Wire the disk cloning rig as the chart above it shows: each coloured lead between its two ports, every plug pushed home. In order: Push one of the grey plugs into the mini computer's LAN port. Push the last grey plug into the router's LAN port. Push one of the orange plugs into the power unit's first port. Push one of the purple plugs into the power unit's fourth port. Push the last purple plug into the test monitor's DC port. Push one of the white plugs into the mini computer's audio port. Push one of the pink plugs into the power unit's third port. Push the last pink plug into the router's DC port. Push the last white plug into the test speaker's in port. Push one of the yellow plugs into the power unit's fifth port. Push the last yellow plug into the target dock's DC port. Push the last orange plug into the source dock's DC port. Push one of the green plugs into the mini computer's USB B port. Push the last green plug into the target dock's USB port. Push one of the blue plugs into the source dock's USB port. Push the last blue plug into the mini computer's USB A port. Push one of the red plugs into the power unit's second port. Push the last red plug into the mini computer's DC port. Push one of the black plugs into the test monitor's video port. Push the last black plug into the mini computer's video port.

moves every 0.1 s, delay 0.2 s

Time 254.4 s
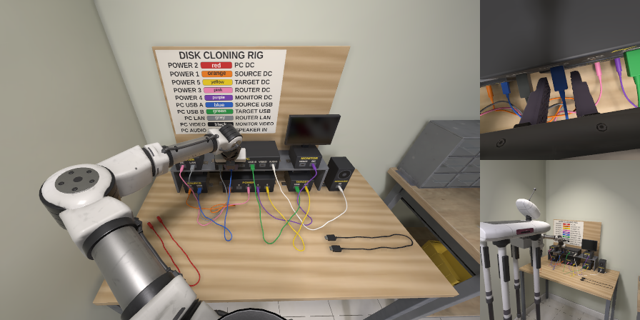C538 R487626394497590543600502502028e431560299

R500493493
R500486484
R496483470e488484476
R491485459501499500496e483483466
R479491452501495500500e478485455
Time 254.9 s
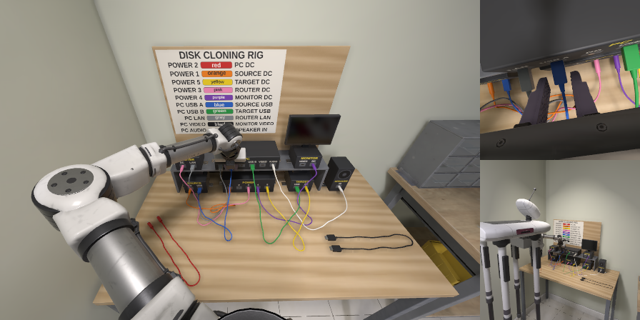C538 R487623391497590543600502502028e430558297

R468498452502491500500e473501450
R457505457503487500500e472515449
R450511464504484500500e475517449
R446517471505483501500e482513453
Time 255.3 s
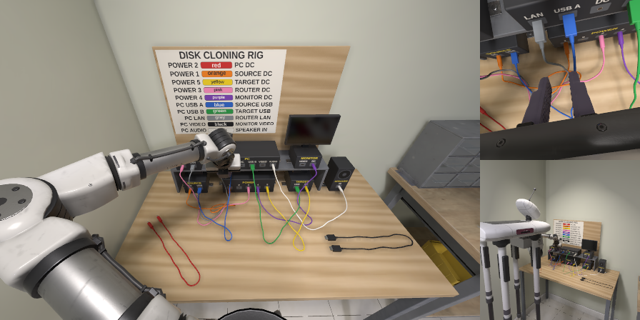C538 R482619376495589545600502506024e422554281

R444521477505482501500e486511457
R444524482505482501500e490513464
R443526486505482502500e492516470
R444528490505482502500e493520475
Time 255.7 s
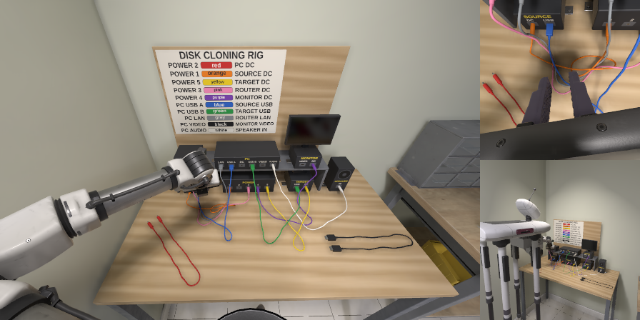C538 R459625361483586549595501530024e414560262

R445530493505482502500e495520482
R445533495504482503500
R447536497504483503500
R452538500503486503500
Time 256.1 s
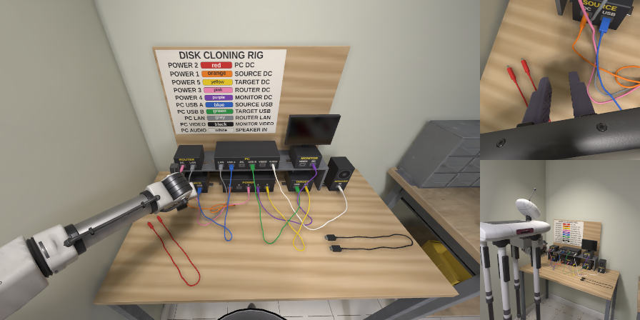C538 R437635357470582549585500553024e411567251

R458539502502491502500e498526499
R471533504501495501500e499518502
R483525504
R494514503
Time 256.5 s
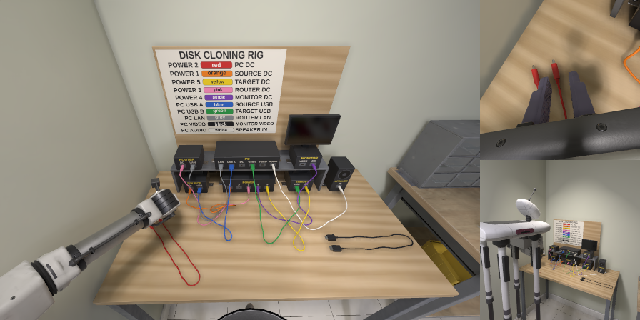C538 R418651356458578545573500568024e410578249

hold
hold
hold
hold
